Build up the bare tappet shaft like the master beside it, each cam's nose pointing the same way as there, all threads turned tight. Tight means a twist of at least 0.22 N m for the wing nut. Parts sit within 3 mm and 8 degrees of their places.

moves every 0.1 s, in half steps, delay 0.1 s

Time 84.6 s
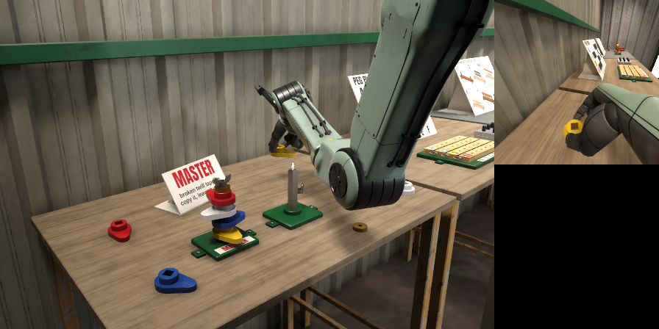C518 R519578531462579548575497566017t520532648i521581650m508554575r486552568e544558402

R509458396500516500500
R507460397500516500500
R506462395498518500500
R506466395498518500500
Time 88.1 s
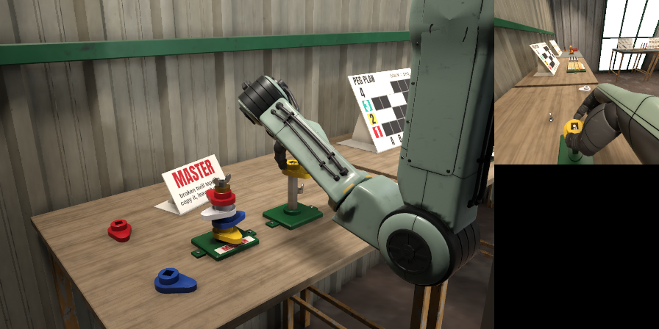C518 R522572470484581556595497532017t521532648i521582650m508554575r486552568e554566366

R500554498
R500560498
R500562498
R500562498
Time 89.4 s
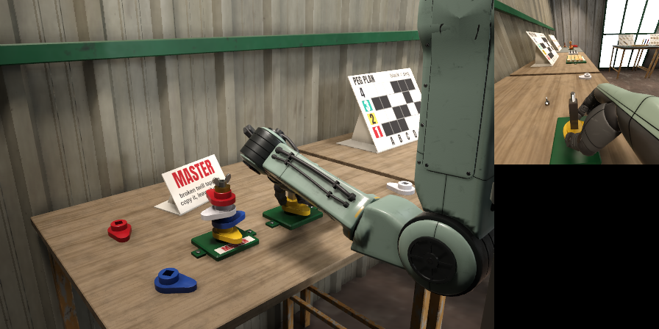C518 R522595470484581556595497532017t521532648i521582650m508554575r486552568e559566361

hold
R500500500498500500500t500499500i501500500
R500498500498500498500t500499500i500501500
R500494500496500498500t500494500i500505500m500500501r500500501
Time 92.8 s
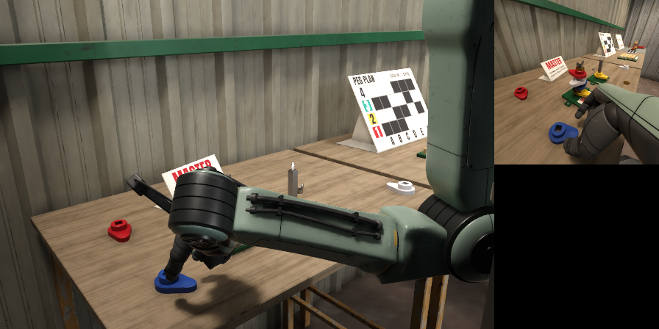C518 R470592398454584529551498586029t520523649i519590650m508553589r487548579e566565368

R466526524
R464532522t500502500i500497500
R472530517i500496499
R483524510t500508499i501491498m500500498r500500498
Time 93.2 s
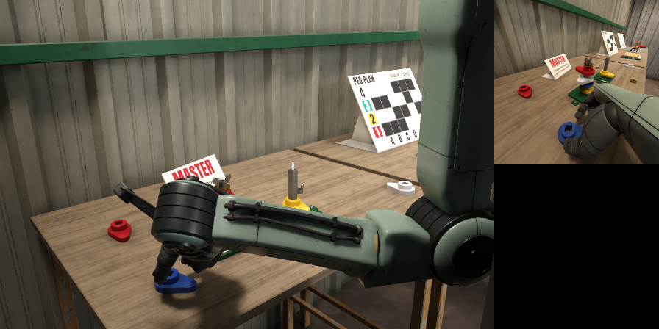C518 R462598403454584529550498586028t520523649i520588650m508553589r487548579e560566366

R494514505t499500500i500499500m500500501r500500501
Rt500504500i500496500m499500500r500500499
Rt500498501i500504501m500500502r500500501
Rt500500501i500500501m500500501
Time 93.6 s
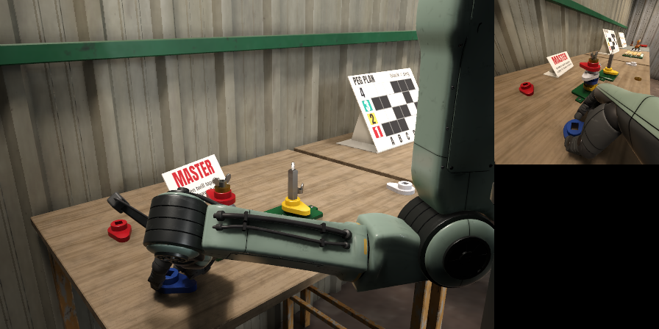C518 R460601404454584529551498586022t520527648i520584650m508553589r487548579e559566366

Rt500503500i500497500
Rt500506500i500494500
Rt500506500i501494500
Rt500506500i500499500
Rt500504499i501495499
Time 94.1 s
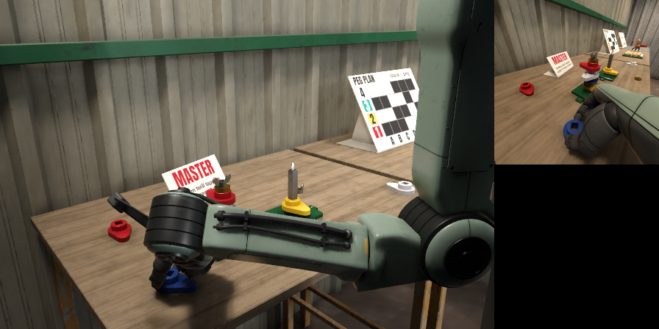C518 R461600404454584529550498586018t520530649i520582651m508552590r487548579e560566366

Rt500511497i501488497m500500497r500500497
Rt500517495i502482495m500499496r500500496
Rt501518495i503481494
Rt500512497i502486496m500500496r500500497
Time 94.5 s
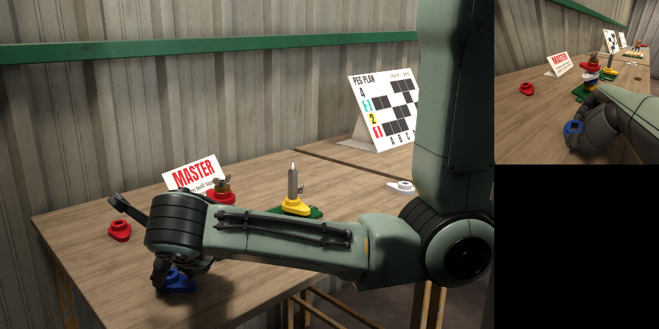C518 R460601404454584529550498586016t520532649i520581650m508552587r487548576e560566366

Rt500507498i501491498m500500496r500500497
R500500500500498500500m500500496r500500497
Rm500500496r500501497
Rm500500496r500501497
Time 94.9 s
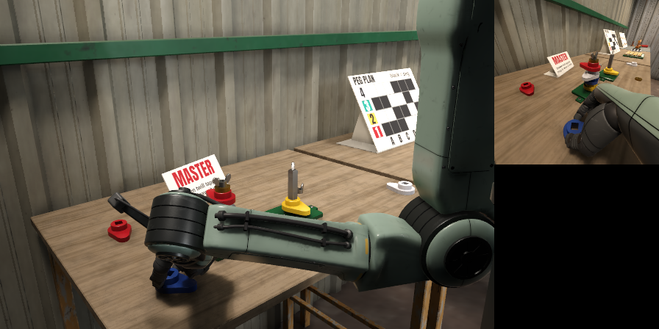C518 R461601404454584529550498587017t520531648i520581650m508552582r487548573e560566366

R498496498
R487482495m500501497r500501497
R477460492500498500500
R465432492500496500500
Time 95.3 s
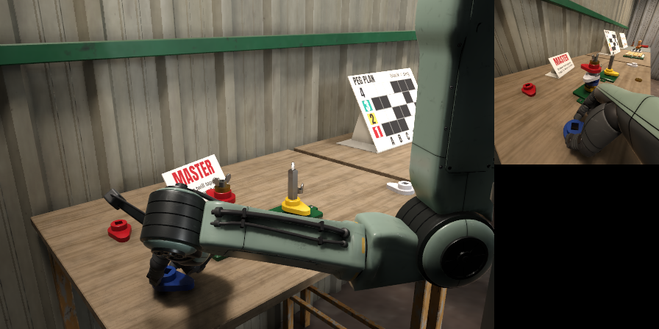C518 R459598403454584528550498587016t520531648i520580650m508553577r487550569e559566366

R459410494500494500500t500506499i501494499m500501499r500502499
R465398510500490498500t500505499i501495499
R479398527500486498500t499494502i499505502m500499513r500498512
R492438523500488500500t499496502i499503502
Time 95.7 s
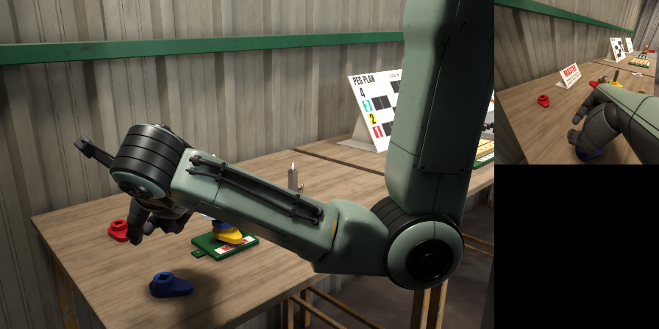C518 R451577404453584525544498590003t520540647i522571648m508554576r487552568e548566365

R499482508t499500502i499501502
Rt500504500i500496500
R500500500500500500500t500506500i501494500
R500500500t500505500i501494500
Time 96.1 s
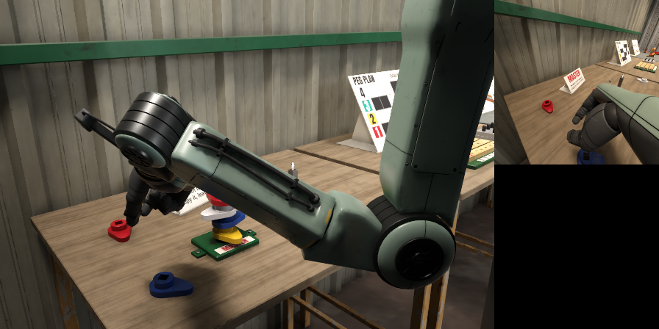C518 R450572406452585523540498592004t519539649i521572650m508552589r487549580e546565365

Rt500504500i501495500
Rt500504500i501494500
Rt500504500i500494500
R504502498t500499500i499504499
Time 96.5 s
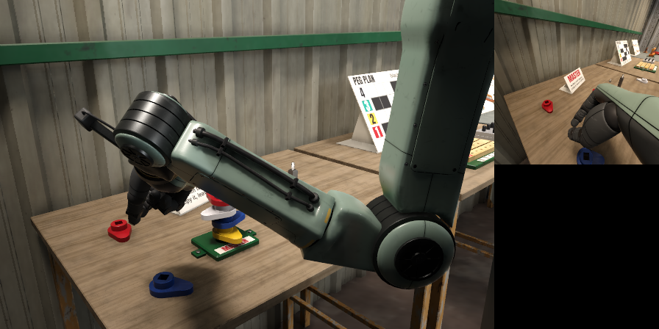C518 R450572406452585523540498592000t520544649i522565651m508552589r487549580e546565365

R515512494t500494500i499511500
R529526489500498500500t500490500i499513500
R544544479500496502500t500489500i499512500
R553556474500496502500t500489500i499510499
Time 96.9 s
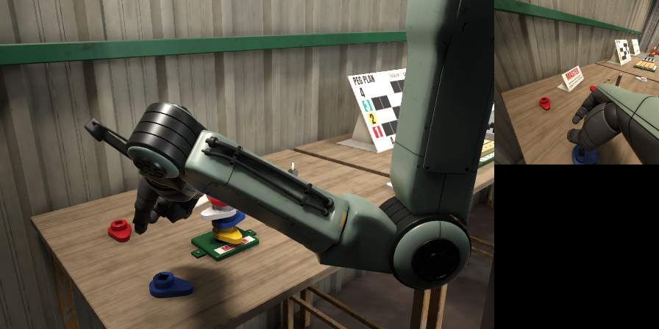C518 R455576404451585522539498592007t520538649i521575651m508552589r487549580e551566365

R557560473502496502500t500489500i498511500
R554558476500496500500t500490500i499510500
R540546481i499506500
R527530487500498500500
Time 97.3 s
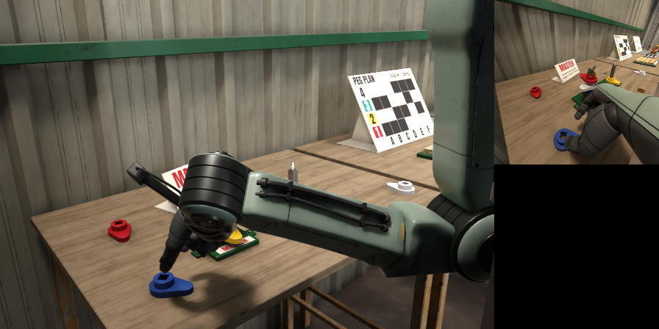C518 R467589398450584522537498593027t519525649i520588650m508552589r487549580e569565367

R513516492
hold
hold
hold
hold
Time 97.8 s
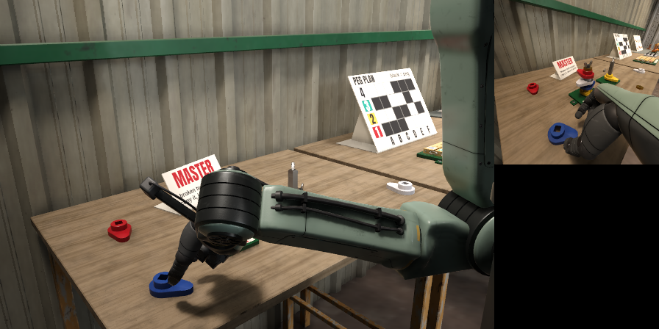C518 R469592397450584522536498593029t519523649i519590650m508552589r487549580e574564369

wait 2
R485506508
R469514513
R462524516
R459530515t500502500i500498500
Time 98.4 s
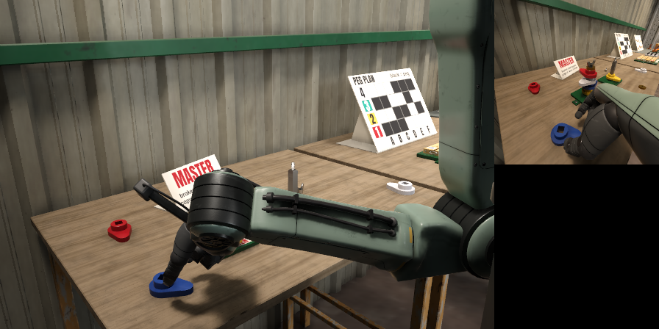C518 R466594398450584521536498593029t519523649i519590650m508552589r487549580e571564368

R469528511t500504500i500496500
R483524506t501510499i501491499m500500498r500500497
R492514503t500501500i500499500m499500500r500499500
hold
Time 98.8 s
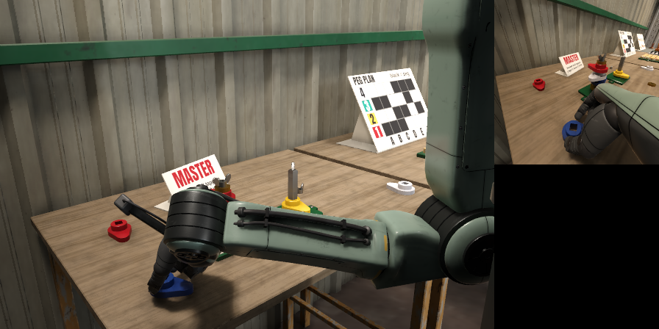C518 R459600401450584521536498593022t520527649i520585650m508552589r487549579e565565366

Rt499495500r500500502
Rt499500500i500498500m500500501
Rt500504500i500495500
Rt500505500
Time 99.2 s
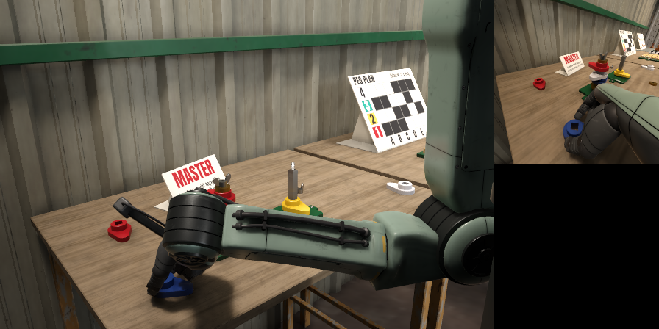C518 R459601401450584522536498593023t519526648i520585650m508552589r487548580e565565366

Rt500505500i500495500
Rt500504500i501495500
Rt500499500i500498500
Rt500506499i501493498m500500499r500500498
Rt501513497i502486496m500500496r500500496
Rt501518495i502483495
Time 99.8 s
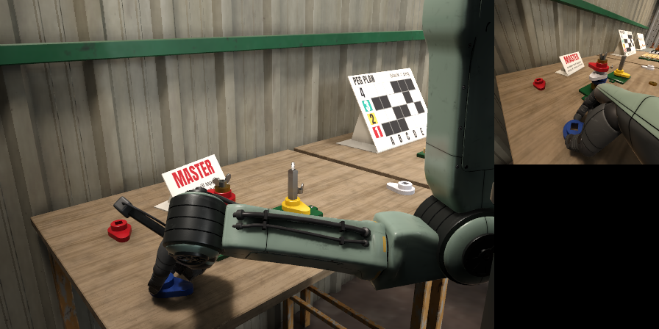C518 R459600401450584521536498593017t520530649i520581650m508552589r487549579e565565366

Rm500500496r500500496
Rt501512498i502487497m500500496r500500497
Rt500507499i501491498m500500496r500500497
Rm500500496r500501497
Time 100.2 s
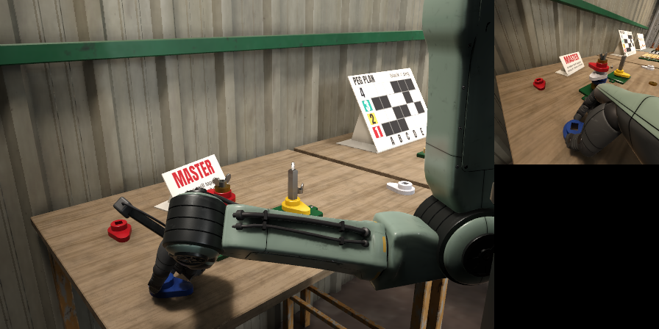C518 R459601401450584522536497593017t520531648i520581650m508552583r487549574e565565366

R498496500m500500496r500501497
R491482505m500500496r500501497
R481462510
R476438521500496500500m500501497r500501497
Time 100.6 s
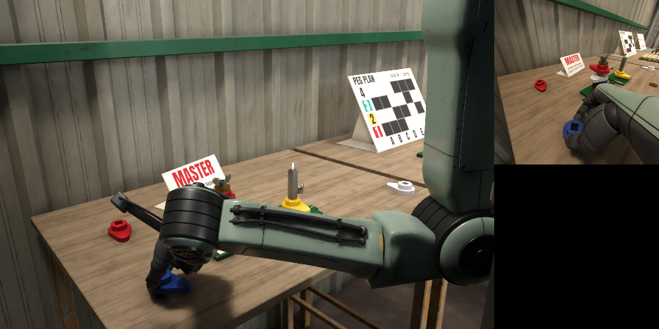C518 R458598402450584521536498593017t520530649i520581650m508552578r487550570e564565366

R474416533500492500500t500509498
R483406546500486500500t500511498i501489498m500501499r500501498
R494404555500482500500t501513497i502487497r500501499
R509410563500478500500t501514497i503485496
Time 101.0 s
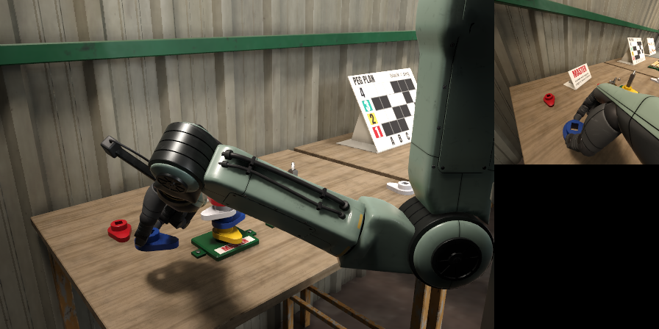C518 R453579410449584516528498596017t520531649i520581650m508554576r487551568e558566365

R520418568502476502500t501516496i503482495
R527432563502478502500t501517496i503481495
R532446557502480502500
R534454557502480500500
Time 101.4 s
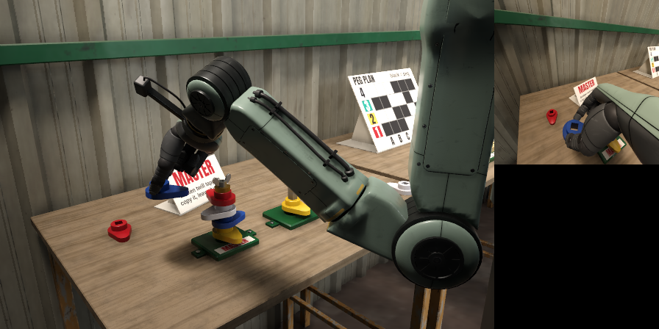C518 R458561425446584506508499600017t520531649i521580650m508554576r487551567e555566365

R538460554502480500500
R540466552502482500500
R542470550502484500500
R544474549502484500500
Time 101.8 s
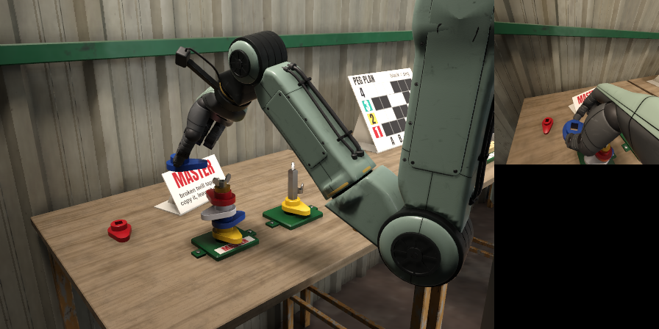C518 R466554436446584499494498600017t520531649i521580650m508554576r487551567e554566366

R546478549502484502500
R547482547500484500500
R550484549500484500500
R554488548500484500500
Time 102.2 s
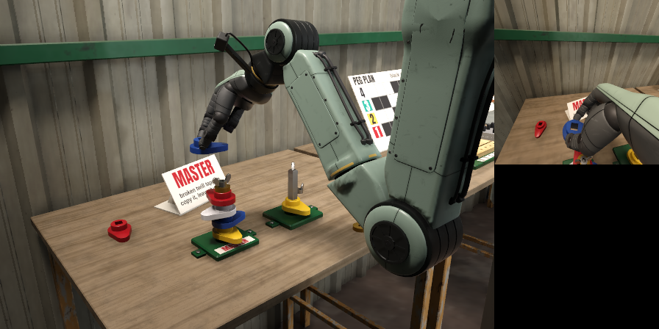C518 R476549446446584492481498598017t520531649i521580650m508554576r487551567e551566371

R558490550500484498500
R562494549500484498500
R570500551500484500500
R576506552500486500500
